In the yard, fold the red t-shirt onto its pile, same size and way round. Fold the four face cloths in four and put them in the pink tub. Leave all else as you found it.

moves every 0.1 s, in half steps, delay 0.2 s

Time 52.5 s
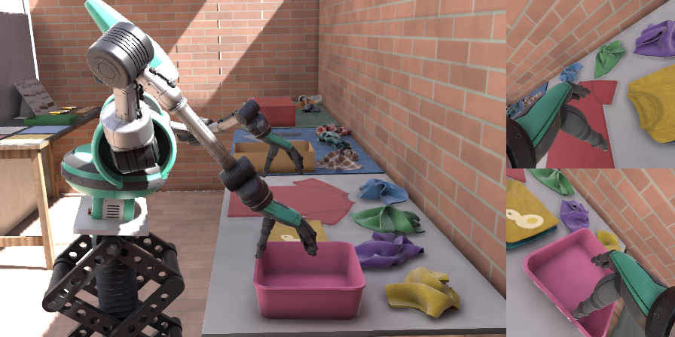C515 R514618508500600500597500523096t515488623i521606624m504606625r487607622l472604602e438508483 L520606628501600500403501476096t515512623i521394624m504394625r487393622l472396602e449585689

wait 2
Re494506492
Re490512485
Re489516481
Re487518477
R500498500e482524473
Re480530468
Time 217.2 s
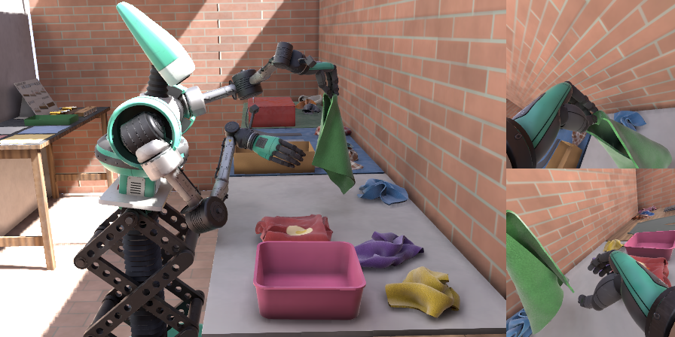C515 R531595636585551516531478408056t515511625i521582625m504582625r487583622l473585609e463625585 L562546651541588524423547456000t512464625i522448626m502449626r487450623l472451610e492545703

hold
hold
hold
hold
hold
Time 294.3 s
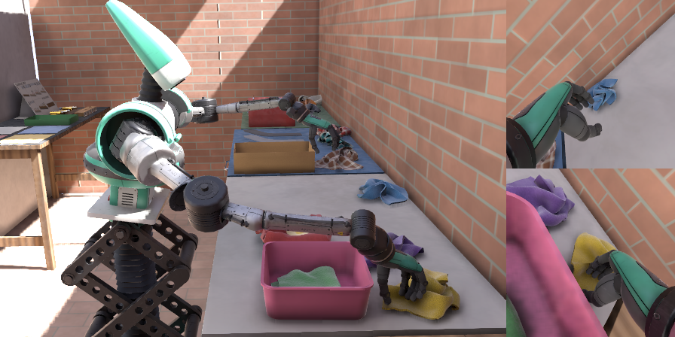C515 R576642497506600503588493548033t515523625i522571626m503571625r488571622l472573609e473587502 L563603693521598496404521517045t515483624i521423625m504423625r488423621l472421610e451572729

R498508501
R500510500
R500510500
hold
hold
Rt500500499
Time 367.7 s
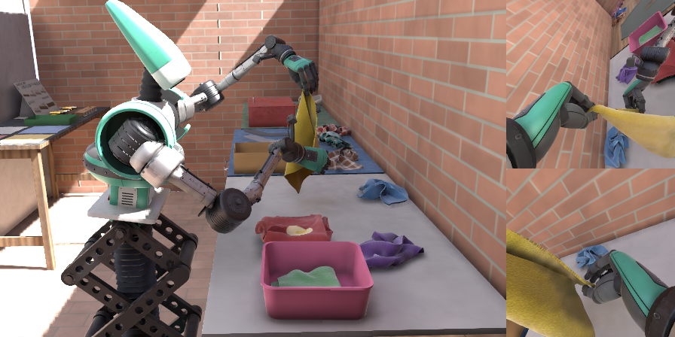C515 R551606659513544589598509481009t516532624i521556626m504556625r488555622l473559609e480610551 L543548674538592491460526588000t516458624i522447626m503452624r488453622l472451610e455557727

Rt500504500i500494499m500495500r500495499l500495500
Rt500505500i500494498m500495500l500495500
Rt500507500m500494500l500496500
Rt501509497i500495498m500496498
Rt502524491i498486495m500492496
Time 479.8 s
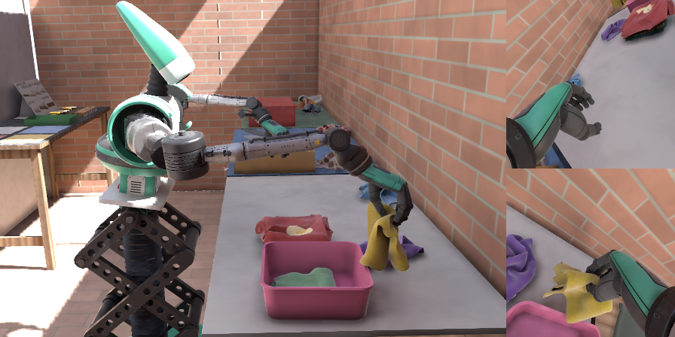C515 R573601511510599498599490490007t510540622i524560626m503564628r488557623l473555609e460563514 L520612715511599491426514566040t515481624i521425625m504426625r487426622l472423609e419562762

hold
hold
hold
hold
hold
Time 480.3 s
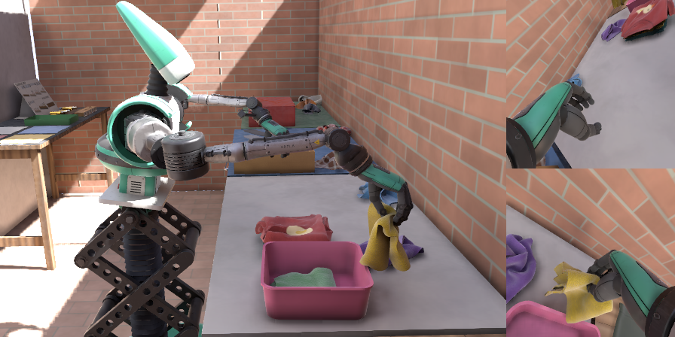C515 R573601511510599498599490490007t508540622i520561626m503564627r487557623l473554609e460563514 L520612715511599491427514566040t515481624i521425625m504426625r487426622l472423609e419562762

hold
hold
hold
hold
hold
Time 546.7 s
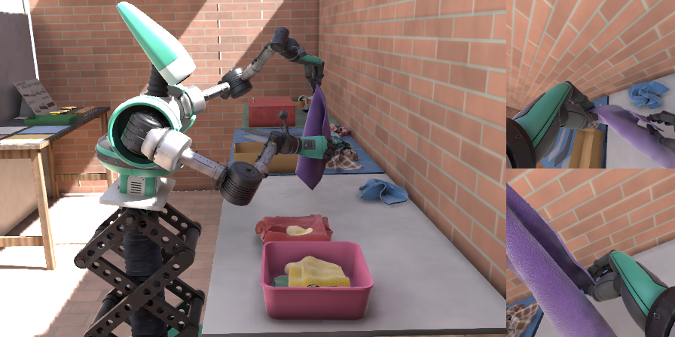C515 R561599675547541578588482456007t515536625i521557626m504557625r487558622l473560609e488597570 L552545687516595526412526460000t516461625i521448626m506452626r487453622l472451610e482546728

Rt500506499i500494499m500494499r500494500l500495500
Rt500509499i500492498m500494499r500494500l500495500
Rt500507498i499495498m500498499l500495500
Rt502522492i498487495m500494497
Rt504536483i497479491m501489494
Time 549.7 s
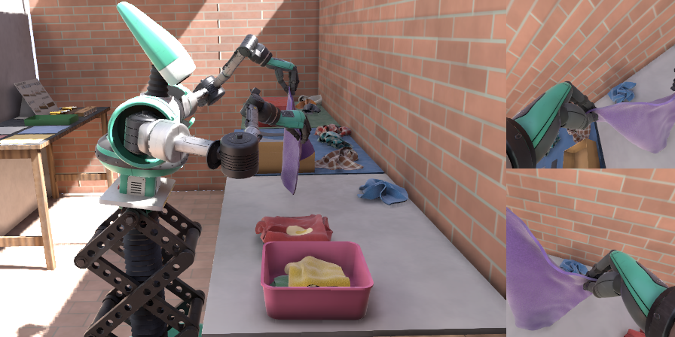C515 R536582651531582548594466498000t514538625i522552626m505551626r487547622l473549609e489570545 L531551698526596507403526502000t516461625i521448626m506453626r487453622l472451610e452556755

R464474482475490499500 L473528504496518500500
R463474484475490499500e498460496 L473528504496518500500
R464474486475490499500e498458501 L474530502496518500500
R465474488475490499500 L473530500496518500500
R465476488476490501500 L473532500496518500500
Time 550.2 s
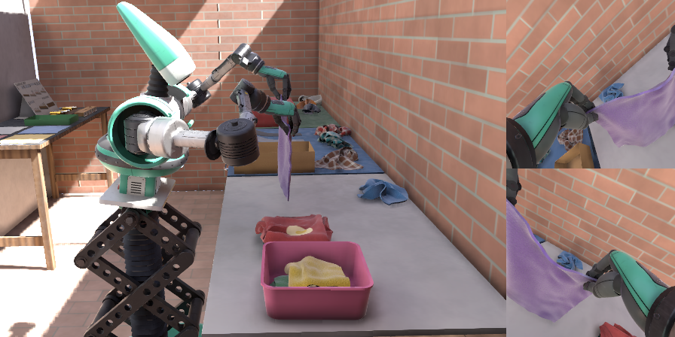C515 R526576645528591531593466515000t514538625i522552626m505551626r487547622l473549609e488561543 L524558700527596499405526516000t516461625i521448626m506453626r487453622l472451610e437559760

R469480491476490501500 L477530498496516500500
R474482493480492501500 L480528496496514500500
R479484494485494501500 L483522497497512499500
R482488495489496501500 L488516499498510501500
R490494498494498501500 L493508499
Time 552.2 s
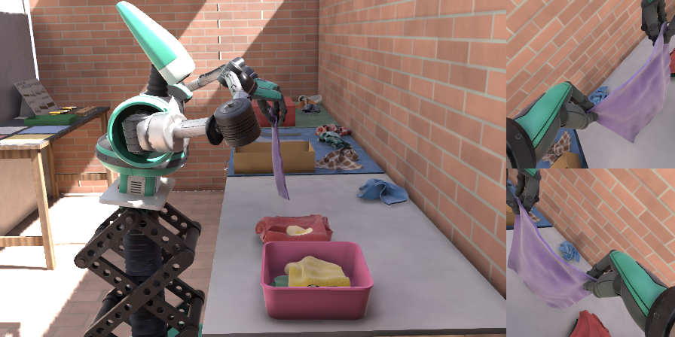C515 R516569641526596510591473532000t514538625i522552626m505551626r487547622l473549609e489551546 L516569699526596490410527533000t516461625i521447626m506453625r487453622l472451610e419559761

hold
hold
hold
hold
R503512501 L502514499
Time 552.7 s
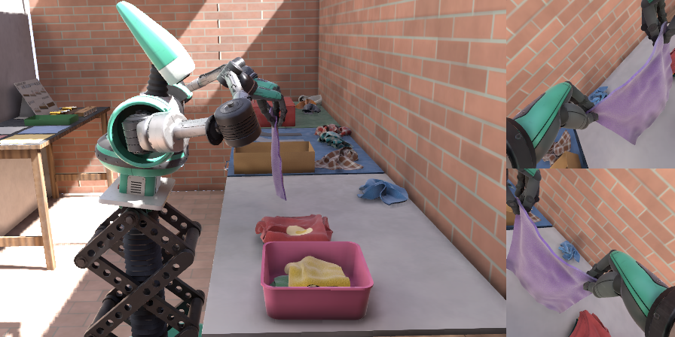C515 R516569641526596510591473532000t514538625i522552626m505551626r487547622l473549609e489551546 L516569699526596490410527533000t516461625i521447626m506453625r487453622l472451610e419559761

R504526500 L506528499
R511538499 L511538499
R515542499498500501500 L516542501
R521546501 L521544501501500502500
R525542501499500503500e500516496 L524542499502500504500
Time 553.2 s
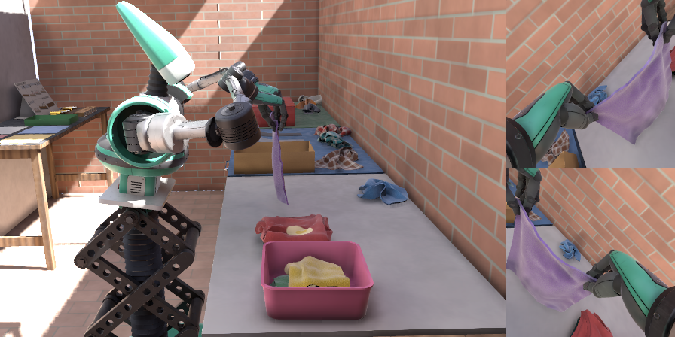C515 R517573641526596510591473532000t514538625i522552626m505551626r487547622l473549609e489554545 L517573698526596490410527533000t516461625i521447626m506453625r487453622l472451610e419559761

R531538500500498504500 L530538499502500504500
R538532500498500505500 L538534500502500504500
R546528498498500505500 L545528500503500505500
R549526501498500505500 L548526499503500505500
R549528501 L550526498
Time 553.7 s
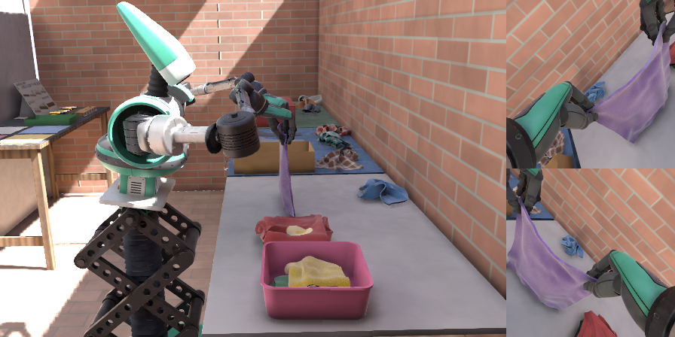C515 R524584641522597508591476533000t514538625i522552626m505551626r487547622l473549609e489559544 L524584699523597491409524534000t516461625i521448626m506453625r487453622l472451610e425560762

R547528500 L548530499501500502500
R542530500500500500500 L543532501
R540532500e502510504 L540534500
R538536501 L538534500
R538536500 L538536500
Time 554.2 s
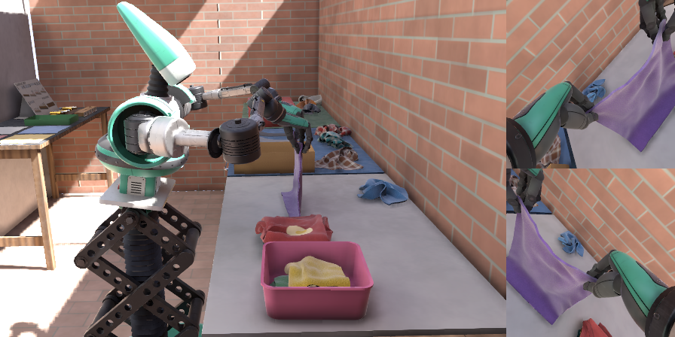C515 R537592641520598507592479533000t514538626i522552626m505551626r487547622l473549609e490563546 L537592698519598492408521534000t516461625i521448626m506453625r487453622l472451610e437564760

R538538500 L538538500
R538536500 L538538500
R538538500 L538538500501500497500
R536538500501500497500 L535538499500500496500
R531534500 L531534500
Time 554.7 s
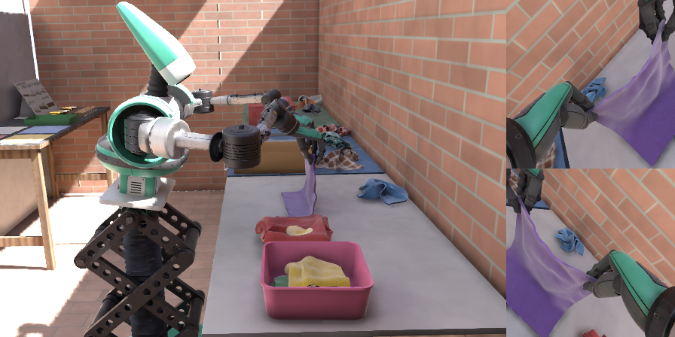C515 R547601641520598507592479533000t514538625i522552626m505551626r487547622l473549609e490567547 L547601698519598492408521534000t516461625i521448626m506453625r487453622l472451610e445568758

R526528498502500495500 L525530501498500496500
R521524498 L521522501
R515518499503500496500 L513516500500500496500
R507508501 L508508498
L502502499
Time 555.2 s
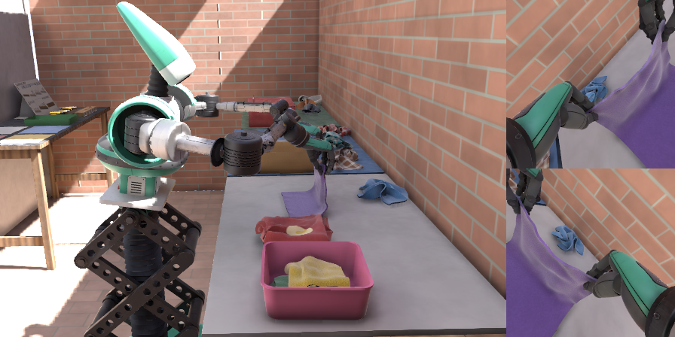C515 R555610641522597508592477533000t514538625i522552626m505551626r487547622l473549609e491572549 L555610698522597491409523534000t516461625i521448626m506453625r487453622l472451610e450571756

hold
hold
hold
hold
hold
hold
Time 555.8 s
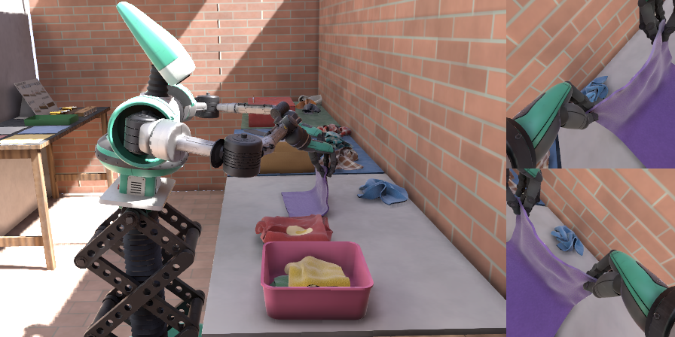C515 R556611641523597509591476533000t514538625i522552626m505551626r487547622l473549609e491572549 L556611698523597492409525534000t516461625i521448626m506453625r487453622l472451610e451572756

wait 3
R492504497499502498500 L490504498499498498500
R484510494500504496500e496500491 L479510497498496496500
R475516494502506495500 L467516496497494495500
R471516492503508492500 L462518496497492493500
R468524493503510492500 L462524494497492493500
R470528493503510492500 L462528494498494492500
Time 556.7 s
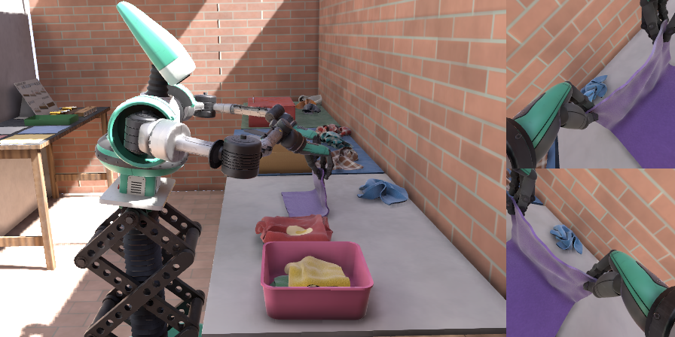C515 R552614640526596508592473529000t514538625i522552626m505551626r487547622l473549609e490573548 L551613698526596491409528530000t516461625i521448626m506453625r487453622l472451610e447571757

R472532493502508495500 L463532493499494494500
R472534493502508495500 L464534495499494494500
R473536495501508493500 L466534494497494495500
R475540494502506495500e495520498 L469536495497494495500
R478540495500504496500 L471538496498496496500
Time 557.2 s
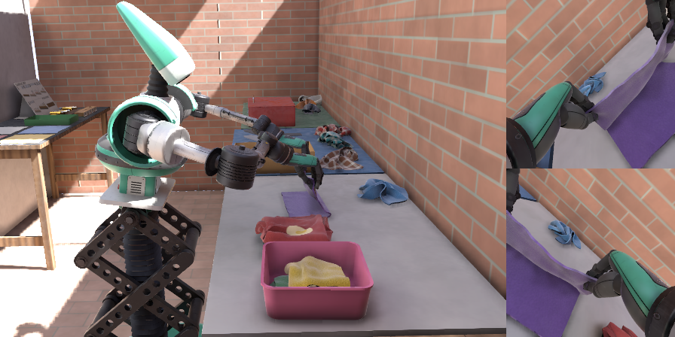C515 R545621638533594508592466521000t514538625i522552626m505551626r487547622l473549609e488579545 L542621696533594491409534524000t516461625i521448626m506453625r487453622l472451610e439571759

R480540496500504496500 L474542497500496496500
R481542498 L477542498
R483544497501502497500 L477542498498498496500
R486540498 L481538498499498498500
R489536496501502497500 L486534498499498498500
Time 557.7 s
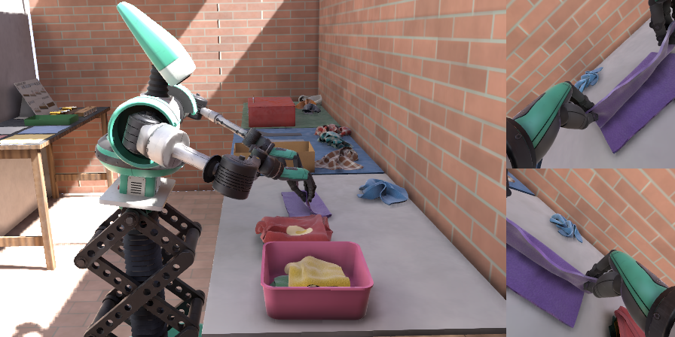C515 R540632637537593507591462518000t514538625i522552626m505551626r487547622l473549609e486585545 L535632696537593492410538521000t516461625i521448626m506453625r487453622l472451610e435571760

R493528499e496510502 L491528500
R495522498 L493522499
R496510500 L496510500
L498504501502498499500
R500500500
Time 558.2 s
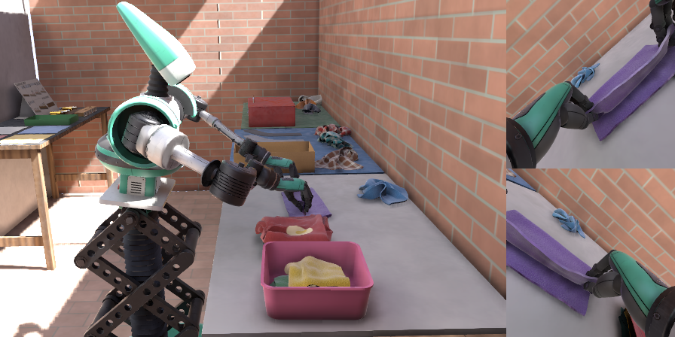C515 R538640637538592507590461517000t514539625i522552626m505551626r487547622l473549609e484589545 L532639695538592491410539519000t516461625i521448626m506453625r487453622l472451610e435573760

L500500500500500500500
hold
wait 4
R500498500t506541478i496476489m500489494 L500498500t504461479
R500498500499500503500t504529486i498486494m500496496r499505501l498506501 L500496500501500502500t503473487i499512495m499503497r500494500l499495500
R500496500t502505496i499503498m500510499r500513501l498513501 L502496499t500497496i500497498m498488500r500487501l498487501
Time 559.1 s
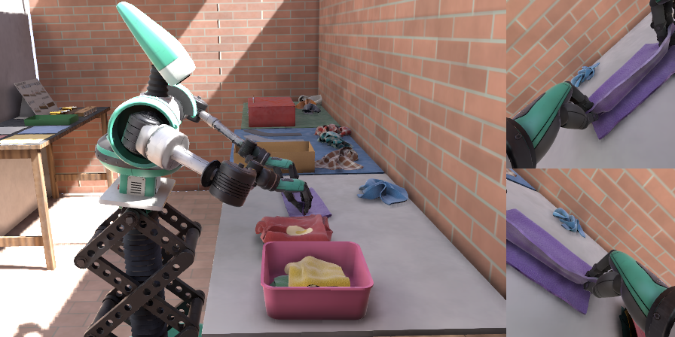C515 R538640637538592507590461517000t514539625i522552626m505551626r487547622l473549609e484590545 L532639695538592492410539519000t516461625i521448626m506453625r487453622l472451610e435574760

Rt501486499i499515500m500513499r500521500l499520500 L502496499501500502500t499514499i500485499m499476502r499480500l500480500
R500496500499500503500t501482500i498517500m500516500r500517499l500515500 L500496500499500503500t499518500i500483499m500479501r501486500l501485500
R500496500t501481501i498516499m500512500r500510499l501508499 L499496498499500503500t499518501i500485499m500487499r501492499l501492499
R500494500t500493500i499507499r500505500l501506499 L499496498501500502500t500508501i500494500m500497499r501494500l501494499
R500496500501500502500i500502499m500502500 L500496500501500502500t500501500i500499500
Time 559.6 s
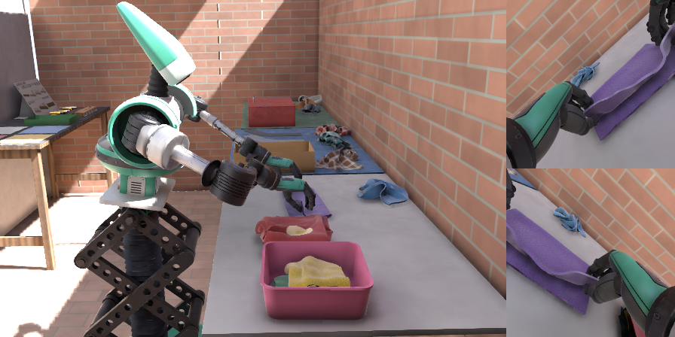C515 R537640637537593507591463517020t515530624i522564626m504564625r487566622l471567610e484589545 L533639695537593492409538519021t515470624i521435625m504433627r487435622l471433610e435573760

Rt500501500i500499500 L500496500501500502500l501497500
Li500501500
R500498500
hold
R500496500t500497500i500504500m500503500r500504500l500504500 L498498501t500503500i500497500m500497500r500497500l500497500
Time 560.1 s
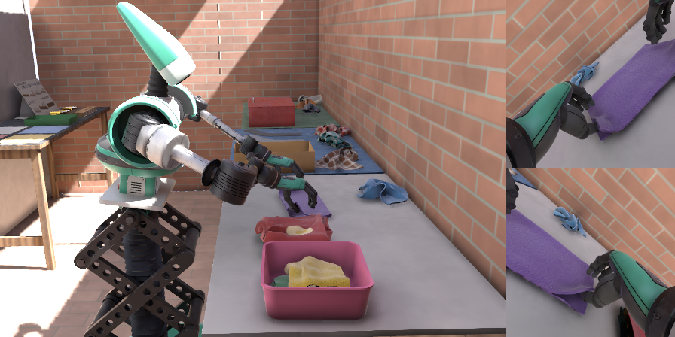C515 R538639637535593507592464517033t515523624i521570625m504571625r487571622l472573609e484589545 L532638695535593493409536519032t515477624i521429625m504430626r488429622l473427609e435573760

R494486501499500503500t500491500i500510500m500509500r500509500l500509500 L494486501501500502500t500504500i500496500m500496500r500496500l500496500
R488472499498500505500t500486500i500514500m500514500r501512500l500514500 L492472502501500506500
R487462500497498508500t500483500i500516500m500517500r501514500l501513500 L488462503502500508500
R489458501498498510500t500484500i500515500m500515500r500516499l501511498e507472497 L486458507502500508500
R494456505498494510500e509468496 L485458510502506508500
R498456510498486510500l499505498 L486462513502512508500
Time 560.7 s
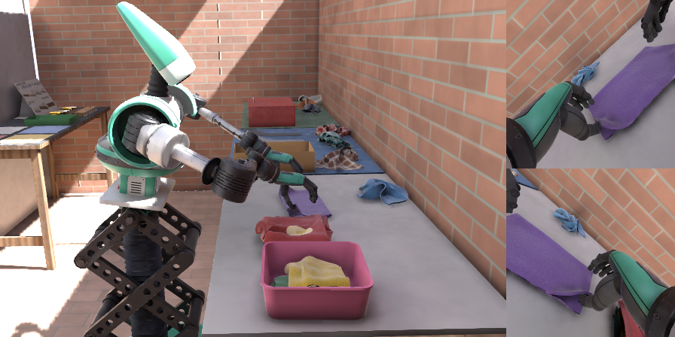C515 R536634637532594506593467518060t515510624i521585625m504585625r488584622l472588609e485587545 L531633696532594493408533519040t515480624i521426625m504426626r488425622l473423609e434570760

R500462518496478511500l499503499 L486468518503518510500
R502462521495472509500 L488466521502522508500
R502466526497464508500 L489470523502526508500
R500470527497462508500 L492472524501526506500
R501478529497462508500 L493478523502524504500
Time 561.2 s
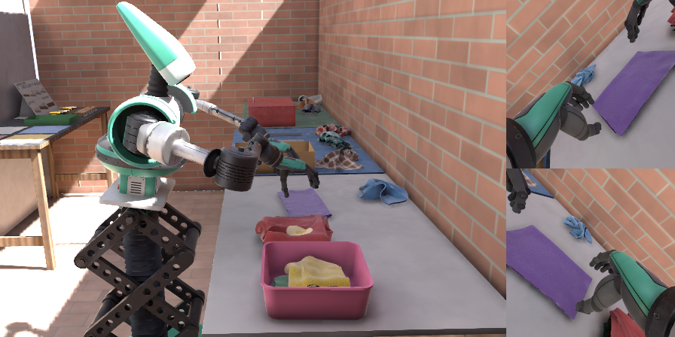C515 R535624640523597508592476532080t515499624i521594625m504594625r487595621l472596607e487579544 L527624700524597492408525531040t515480624i521426625m504426626r488425622l473423609e427564762

R501484529496462506500e506474504 L494480521502522504500
R502492523496464506500 L494484519503518505500
R502496519495468504500 L495486518502514504500e492502502
R502500519495470504500 L495490518502512504500
R502500519497470504500 L497488517502512504500
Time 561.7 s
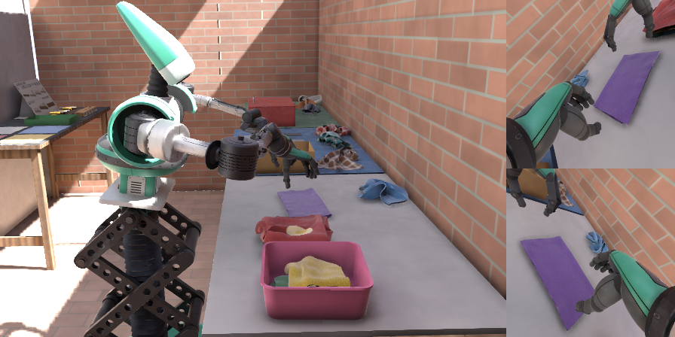C515 R535619647513599510577483562080t515499624i521594625m504594625r487595621l472596607e488573544 L525618705518598490416521549040t515480624i521426625m504426626r488425622l473423609e423560762

R504500518497468504500 L494488516502510504500
R506502517495470504500 L496488515502510504500
R506502517495470504500 L496490515501510502500
R504504518496468502500 L496490515501510502500
R506504517496468502500 L496490515501508502500
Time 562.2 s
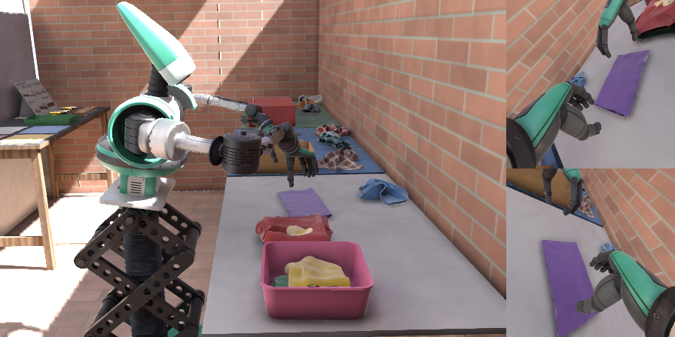C515 R535619652507599509557489581080t515499624i521594625m504594625r487595621l472596607e490570548 L524616710514598490420518558040t515480624i521426625m504426626r488425622l473423609e422560762

R506506517496470502500 L498490514502508504500
R508508516496470502500 L498492514502506504500
R508512516496468502500e509508533 L498494514501506502500
R510514515496468500500 L497496512
R509516514497468499500 L498496514501504502500
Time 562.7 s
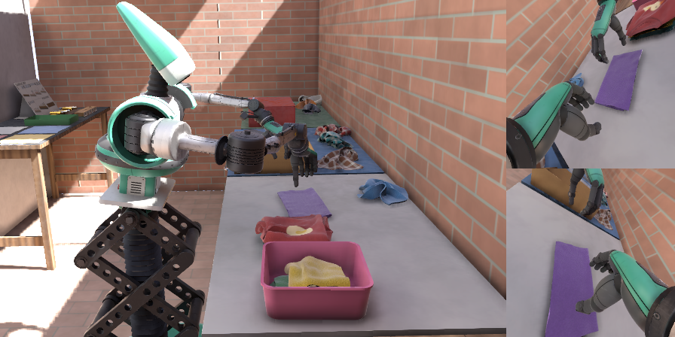C515 R537621657502600507533493594080t515499624i521594625m504594625r487595621l472596607e493572555 L523613714512599490424515564040t515480624i521426625m504426626r488425622l473423609e421560762

R508516512497472499500 L499498512
R507516510498476501500 L500498509
R506512508498482501500 L499498507
R504512505498486501500 L499498507502502499500
R502504504499492498500
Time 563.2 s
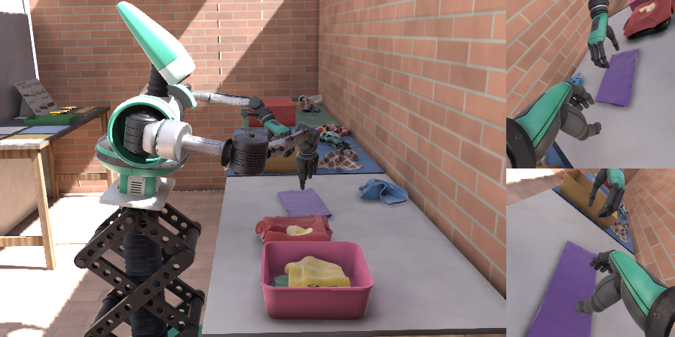C515 R539624660500600504507496600080t515499624i521594625m504594625r487595621l472596607e495575564 L522613717510599490426514566040t515480624i521426625m504426626r488425622l473423609e421559762

R501502502 L500498500500500500500
hold
hold
R497504504500498500500
R497512508500496500500
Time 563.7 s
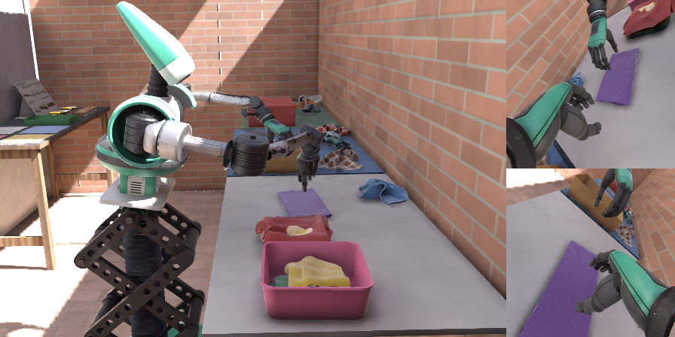C515 R540626661500600504500496600080t515499624i521594625m504594625r487595621l472596607e495577567 L522612718510599491427514567040t515480624i521426625m504426626r488425622l473423609e421559761

R495518512500494500500
R494522514498494501500
R495526513498494501500
R495528513500494500500
R496528511499494498500
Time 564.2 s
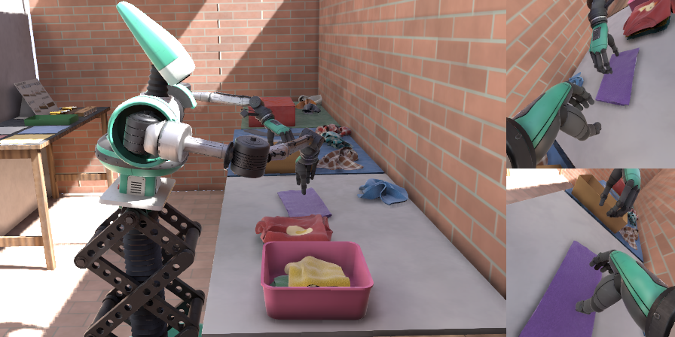C515 R539630663500600503496497600080t515499624i521594625m504594625r487595621l472596607e495579569 L522612718510599491427514567040t515480624i521426625m504426626r488425622l473423609e421559762

R495528509
R496528506500496500500
R496530506e498508510
R498528505500498500500
R497524504
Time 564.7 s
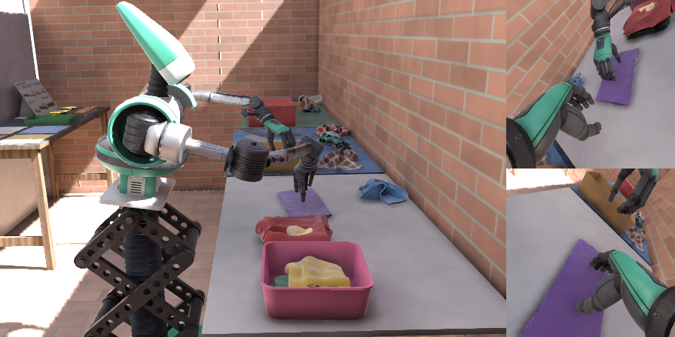C515 R538638666500600502492498600080t515499624i521594625m504594625r487595621l472596607e494582574 L522612718510599491427514567040t515480624i521426625m504426626r488425622l473423609e421559761

R498520501
R500514500
hold
hold
hold
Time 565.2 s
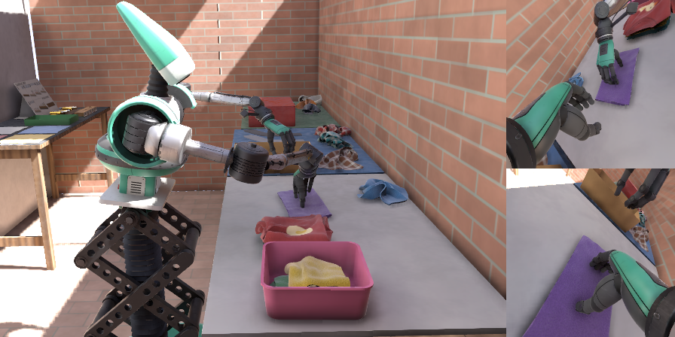C515 R538643667500600502491498600080t515499624i521594625m504594625r487595621l472596607e494584575 L522612718510599491427514567040t515480624i521426625m504426626r488425622l473423609e421559762

Rt500506500i500494500m500495500r500494500l500496501
L500500500
Rt500506500i500494500m500495500r500494500l500498501
Rt500506500i500494500m500495500r500494500l500495501
Rt500506500i500494500m500495500r500494500l500491501
Rt500506500i500494500m500495500r500494500
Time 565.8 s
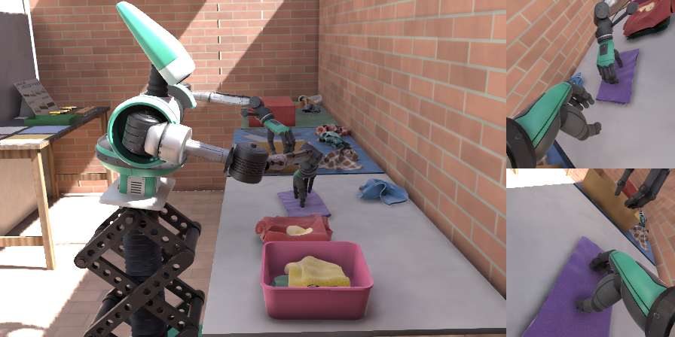C515 R538643667500600502491498600071t515503624i521589625m504589625r487589621l472593608e494584575 L522612718510599491427514567040t515480624i521426625m504426626r488425622l473423609e421559761

Rt500506500i500494500m500495500r500495500l500494500
Rt500506500i500494500m500495500r500495500l500494500
Rt500506500i500495500m500495500r500495500l500494500
Rt500505500i500495500m500495500r500495500l500494500
Rt500505500i500495500m500495500r500495500l500494500
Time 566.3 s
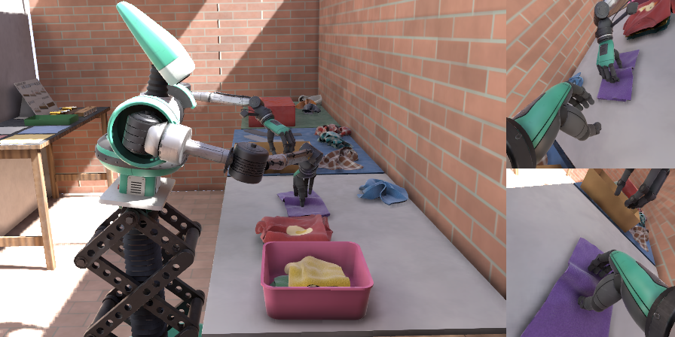C515 R538643667500600502491498600056t515510624i521580625m504582625r487580621l473579609e494584575 L522612718510599491427514567040t515480624i521426625m504426626r488425622l473423609e421559761

Rt501505500i500495500m500495500r500496500l500494500
Rt501505500i500496500m500495500r500496500l500495500
Rt501505500i500496500m500495500r500496500l500495500
Rt500505500i500496500m500495500r500496500l500495500
Rt500505500i500496500m500495500r500496500l500495500
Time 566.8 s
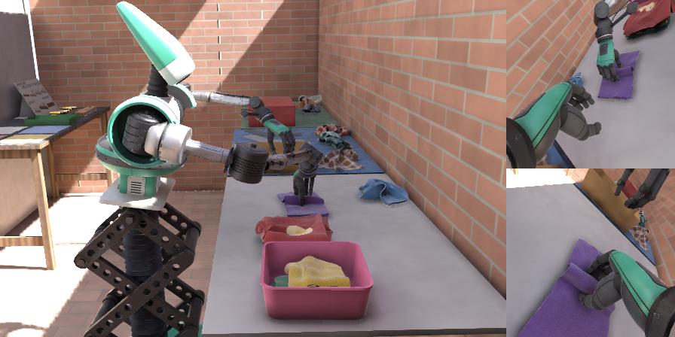C515 R538643667500600502491498600044t515515624i521574625m504575625r487573621l473571609e494584575 L522612718510599491427514567040t515480624i521426625m504426626r488425622l473423609e421559761

Rt500505500i500496500m500495500r500496500l500495500
Rt500505500i500496500m500495500r500496500l500495500
Rt500505500i500496500m500495500r500496500l500496500
Rt500505500i500496500m500495500r500496500l500496500
Rt500506500i500496500m500495500r500496500l500496500
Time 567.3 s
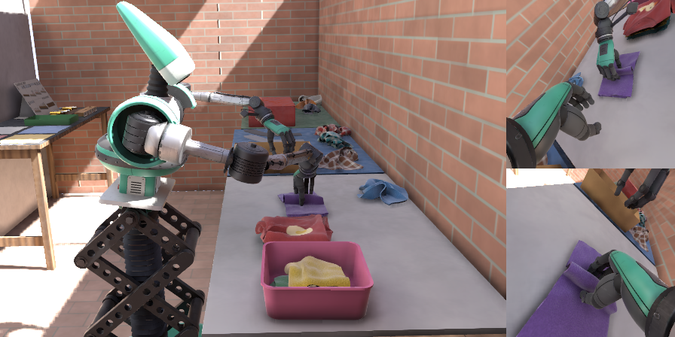C515 R538643667500600502491498600033t515520624i521568625m504568625r487566621l473563609e494584575 L522612718510599491427514567040t515480624i521426625m504426626r488425622l473423609e421559761

Rt500506500i500495500m500495500r500496500l500496500
Rt500506500i500495500m500495500r500496500l500496500
Rt500506500i500495500m500494500r500496500l500496500
Rt500507500i500494500m500494500r500496500l500496500
R499504498t500507500i500494500m500494500r500496500l500495500
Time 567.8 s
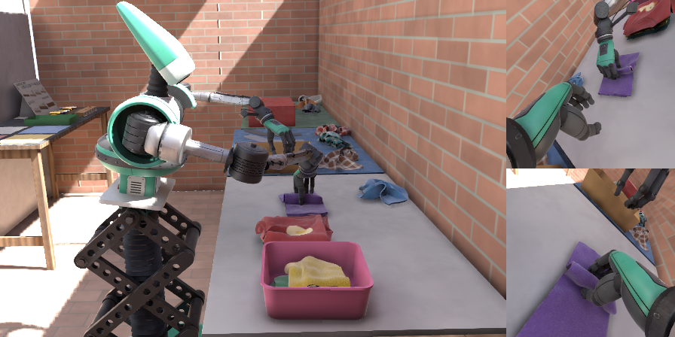C515 R538643667500600502491498600021t515526625i521562626m504562626r487560621l473557609e494584575 L522612718510599491427514567040t515480624i521426625m504426626r488425622l473423609e421559761

Rt500508499i500493499m500493499r500496500l500495500
Rt500504499i500492499m500492498r500496500l500496500
Ri500492499m500492498r500495500
Ri500493499m500498499r500495500
Rt501507499i500496499m500497499r500494500
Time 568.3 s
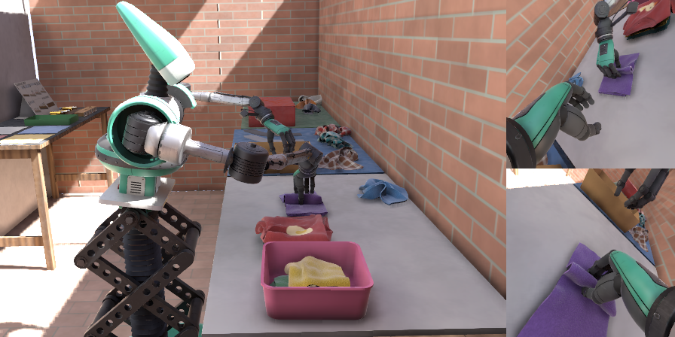C515 R537643667500600503491498600014t515528625i521556626m504556627r487554621l472550609e494584575 L522612718510599491427514566040t515480624i521426625m504426626r488425622l473423609e421559762

Rt502521494i499490496m500494497r500495500
Rt504535487i499483492m501490495
Rt505543480i498478489m501487493
Rt505541481
hold
